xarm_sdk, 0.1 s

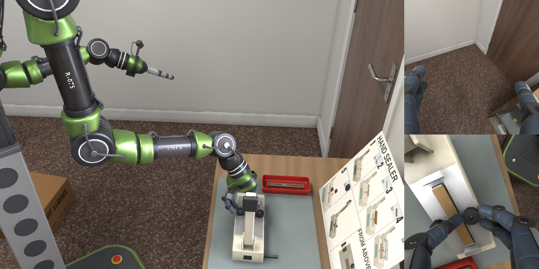R 441 -364 89, -2 1 -100, -52 85 2, 23, tips 0 -21 144, 12 18 146, -12 19 146. L 470 206 300, 78 26 -57, 31 -95 0, 126, tips 0 75 145, 12 -74 147, -12 -74 147. Base. Camera -88 -1039 1010, 41 69 -60, 84 -54 -3
right.set_servo_cartesian([441.1, -364.1, 88.9, 178.8, -0.5, -148.3])
right.set_gripper_position(152)
right.move_thumb(0.0, -21.0, 144.2)
right.move_index(11.5, 18.5, 146.0)
right.move_middle(-11.5, 18.9, 146.2)
left.set_servo_cartesian([470.3, 205.7, 300.3, -179.8, -54.9, 18.1])
left.set_gripper_position(850)
left.move_thumb(0.0, 75.2, 145.4)
left.move_index(11.5, -74.0, 146.5)
left.move_middle(-11.5, -74.1, 146.5)
base.move(0.0, 0.0, 0.0)

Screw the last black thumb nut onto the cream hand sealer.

right.set_servo_cartesian([441.8, -365.6, 89.2, 180.1, 0.2, -120.8])
right.set_gripper_position(144)
right.move_thumb(0.0, -19.0, 144.3)
right.move_index(11.5, 18.6, 145.9)
right.move_middle(-11.5, 19.2, 146.1)
left.set_servo_cartesian([470.6, 205.7, 300.1, -179.9, -55.0, 18.1])
left.move_index(11.5, -74.1, 146.5)
